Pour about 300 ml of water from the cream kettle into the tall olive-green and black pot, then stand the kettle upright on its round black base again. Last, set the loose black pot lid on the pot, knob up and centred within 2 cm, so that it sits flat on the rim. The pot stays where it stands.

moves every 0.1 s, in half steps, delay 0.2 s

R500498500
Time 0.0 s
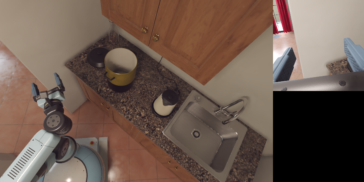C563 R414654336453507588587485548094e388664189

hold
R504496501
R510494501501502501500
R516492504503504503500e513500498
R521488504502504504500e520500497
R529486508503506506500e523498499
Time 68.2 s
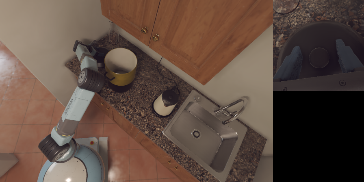C563 R452762473557569545562500422066e459678352

R500496500500500500460
R500496500500500500460
R499498499500500500460
R500498497500500500460
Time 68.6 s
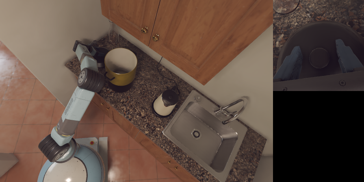C563 R452762473557569545562500422056e459678352

R501496499500500500460
R501496499500500500462
hold
hold
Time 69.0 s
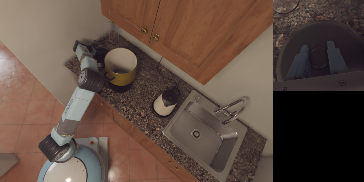C563 R452762473557569545562500422035e459678352

hold
hold
hold
hold
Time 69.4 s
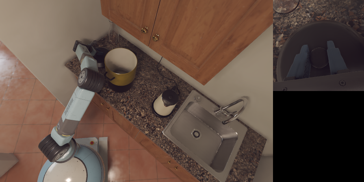C563 R452762473557569545562500422035e459678352

hold
hold
hold
hold
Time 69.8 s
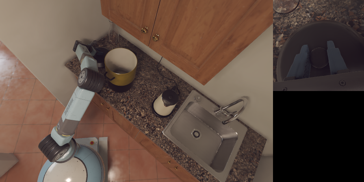C563 R452762473557569545562500422035e459678352

hold
hold
hold
hold
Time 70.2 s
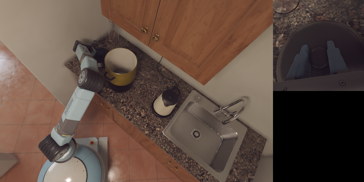C563 R452762473557569545562500422035e459678352

hold
hold
hold
hold
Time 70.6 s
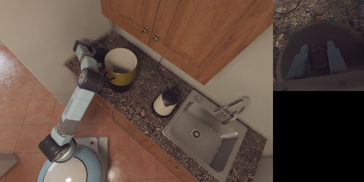C563 R452762473557569545562500422035e459678352

hold
hold
R499476499
R499452499e491480486
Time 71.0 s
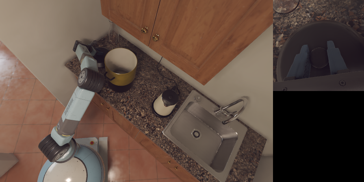C563 R452762473557569545562500422035e459678352

R499422499e485468478
R497404497e485464475
R497388497503502500500e484464474
R498384496503504500500e481464474
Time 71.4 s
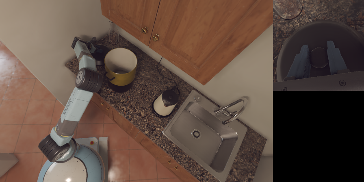C563 R452748473556569545562500422035e457673348

R501382493500504500500e481466474
R502380489500504500500e482466472
R508382483e483466468
R512384476501504499500e485466467
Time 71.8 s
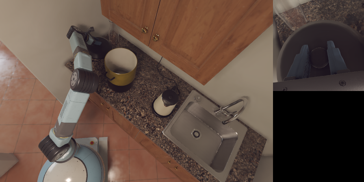C563 R452724472557570543560500420035e453665342

R516386471501504499500e485466464
R520390467501504499500e486468462
R528394458501506499500e489468456
R532400451500506500500e491466451
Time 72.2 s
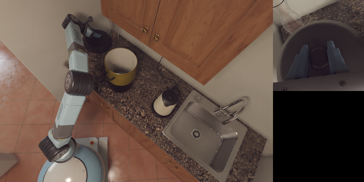C563 R454703467559569542558500419035e451660336

R546412439500506500500e497466439
R559430429501506499500e502464428
R568452421501506499500e504466419
R571472416500506500500e504468416
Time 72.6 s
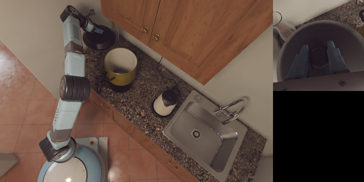C563 R465683454561569539554500416035e449651322

R575484414500506500500e501470414
R577490415500506500500e497472415
R578494414e493474420
R578494414500504500500e489478421
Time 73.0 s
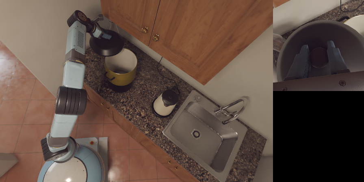C563 R481679436562569537551500414035e450644303

R575492414500506500500e486480427
R571496418500506500500e485484434
R559508434500504500500e487488449
R540522455
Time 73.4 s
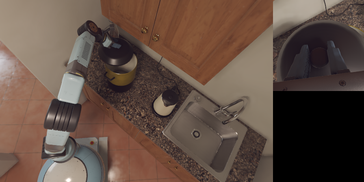C563 R495679420563569535548500412035e448641290

R519530477500502500500
R505530491
R499518499
hold
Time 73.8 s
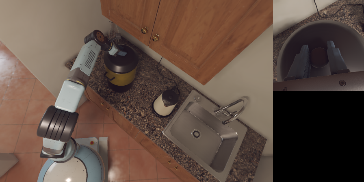C563 R502686412564569534547501412035e446639282

R500496497
hold
hold
hold
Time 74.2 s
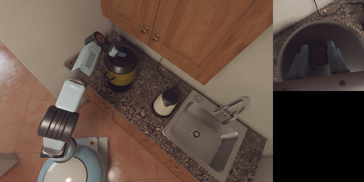C563 R502687412564569534547501412035e447639282

hold
hold
hold
hold
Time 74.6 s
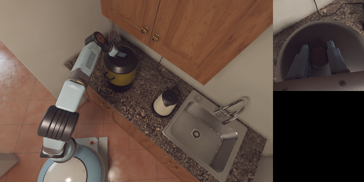C563 R502687412564569534547500412035e447639282

hold
hold
hold
hold
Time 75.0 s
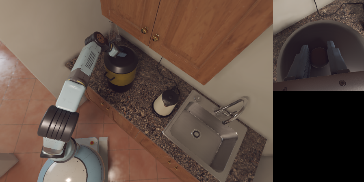C563 R502687412564569534547500412035e447639282

hold
hold
hold
hold
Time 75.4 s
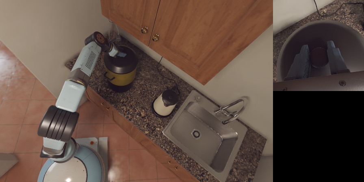C563 R502687412564569534547500412035e447639282

hold
hold
hold
hold
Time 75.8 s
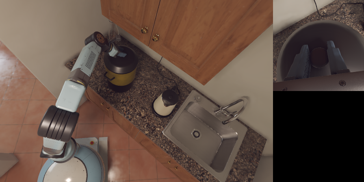C563 R502687412564569534547500412035e447639282

hold
hold
hold
hold
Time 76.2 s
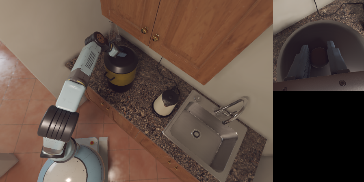C563 R502687412564569534547500412035e447639282

hold
hold
hold
hold
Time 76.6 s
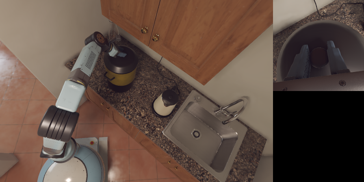C563 R502687412564569534547500412035e447639282

hold
hold
hold
hold
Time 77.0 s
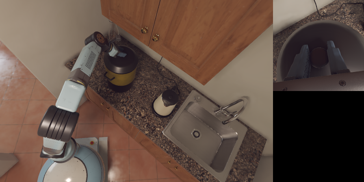C563 R502687412564569534547500412035e447639282

hold
hold
hold
hold
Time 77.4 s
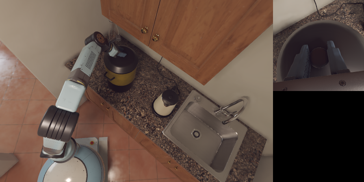C563 R502687412564569534547500412035e447639282

hold
hold
hold
hold
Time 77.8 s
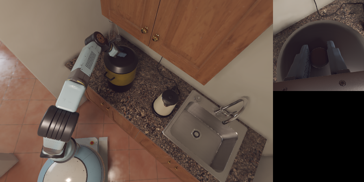C563 R502687412564569534547500412035e447639282

hold
hold
hold
hold
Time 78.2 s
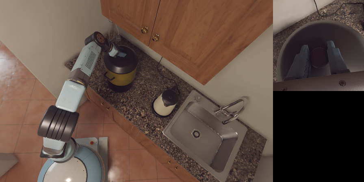C563 R502687412564569534547500412035e447639282

hold
hold
hold
hold
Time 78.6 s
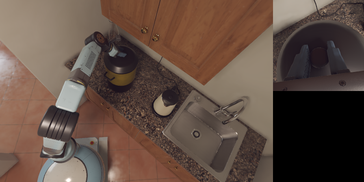C563 R502687412564569534547500412035e447639282

hold
hold
hold
hold
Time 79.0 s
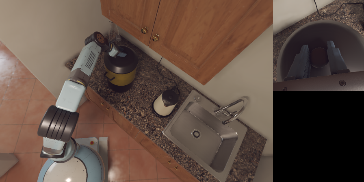C563 R502687412564569534547500412035e447639282

hold
hold
hold
hold
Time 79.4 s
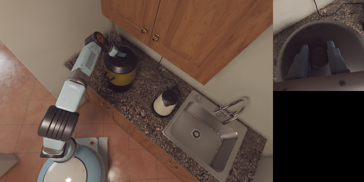C563 R502687412564569534547500412035e447639282

hold
hold
hold
hold
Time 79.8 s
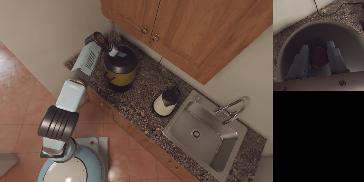C563 R502687412564569534547500412035e447639282

hold
hold
hold
hold
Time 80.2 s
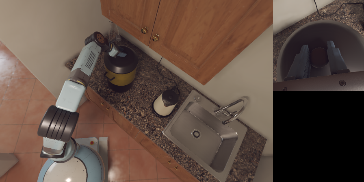C563 R502687412564569534547500412035e447639282

R499498499
R500504500
R500506500
R500506497
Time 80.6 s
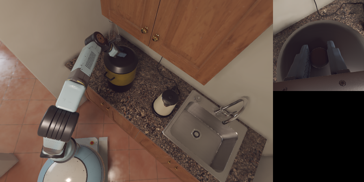C563 R502688412564569534547500412035e447639282

R499504499
R499504499
R499496499500500500500
hold
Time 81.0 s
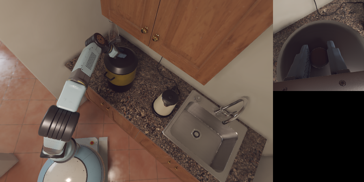C563 R502689412564569534547500412035e447639283

hold
hold
hold
hold
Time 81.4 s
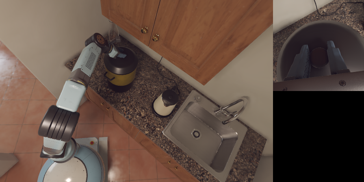C563 R502689412564569534547500412035e447639283

hold
hold
hold
hold
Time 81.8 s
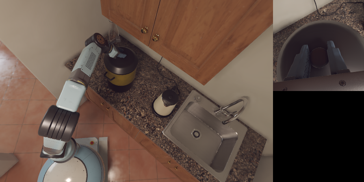C563 R502689412564569534547500412035e447639283

hold
hold
hold
hold
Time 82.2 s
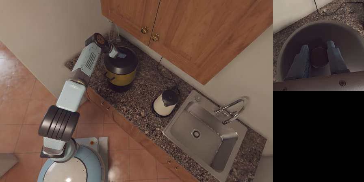C563 R502689412564569534547500412035e447639283

R501498499500500500540
hold
hold
hold
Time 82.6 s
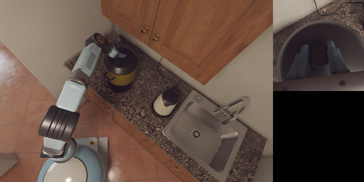C563 R502689412564569534547500412043e447639283

hold
hold
hold
hold
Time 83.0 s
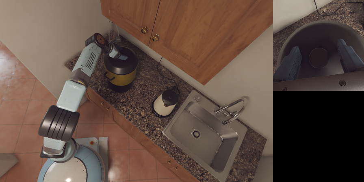C563 R502689412564569534547500412075e447639283

hold
hold
R499492499
R493474496
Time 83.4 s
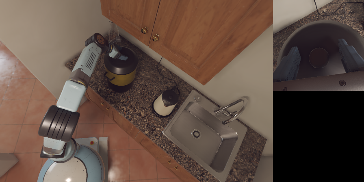C563 R502689412564569534547500412075e447639283

R486456492
R480442486
R471432484501500499500
R461422477503500497500
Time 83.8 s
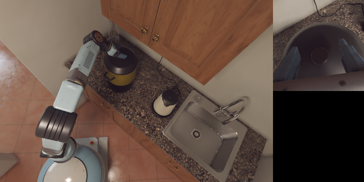C563 R500683411564569534547500412075e445639282

R451422473501500496500
R451428473501500496500
R457438476501500496500
R470452480503500497500
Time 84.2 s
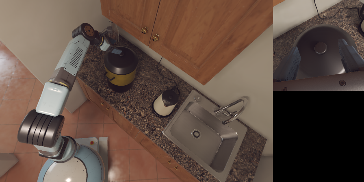C563 R491668406565567535547500412075e435635277

R478468488
R490484493
hold
hold
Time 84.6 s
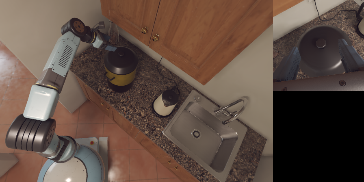C563 R485659403567565536547501412075e429634273

hold
hold
R500498500
R500500500
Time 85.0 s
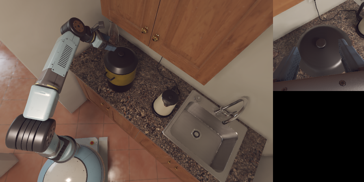C563 R485659403567566536547501412075e429634273

hold
hold
hold
hold
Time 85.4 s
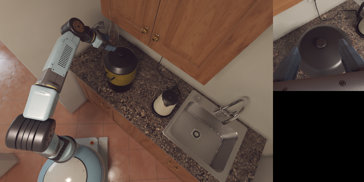C563 R485659403567565536547501412075e429633273

hold
hold
hold
hold
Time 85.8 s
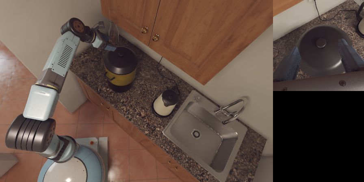C563 R485659403567566536547501412075e429633273

hold
hold
hold
hold
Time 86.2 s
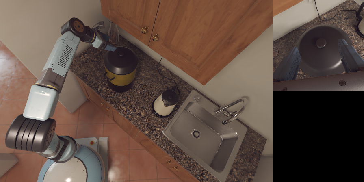C563 R485659403567566536547501412075e429634273

hold
hold
hold
hold
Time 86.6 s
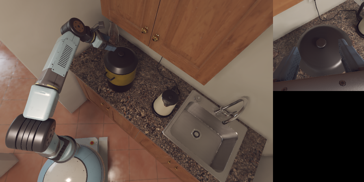C563 R485659403567566536547501412075e429634273

hold
hold
hold
hold
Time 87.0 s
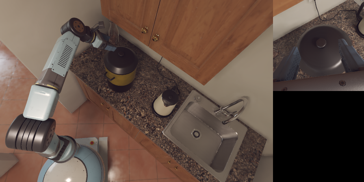C563 R485659403567566536547501412075e429634273

hold
hold
hold
hold
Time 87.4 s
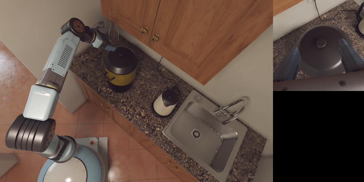C563 R485659403567566536547501412075e429633273

hold
hold
hold
hold
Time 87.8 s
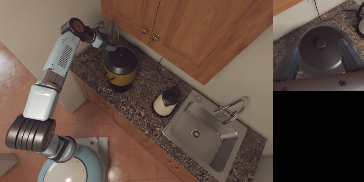C563 R485659403567566536547501412075e429634273

hold
hold
hold
hold
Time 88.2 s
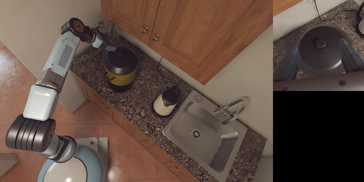C563 R485659403567566536547501412075e429634273

hold
hold
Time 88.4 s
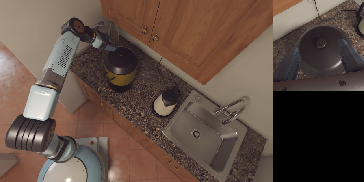C563 R485659403567566536547501412075e429634273

hold
hold
hold
hold
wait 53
done
